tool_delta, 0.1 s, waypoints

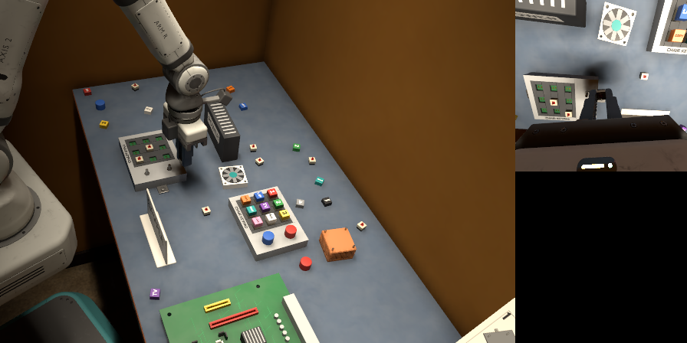R -69 794 804, 0 100 -1, 54 -1 -84, 14. Camera 880, 8 71 70, 99 -12 0

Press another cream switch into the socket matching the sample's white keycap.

R487473504500500505486
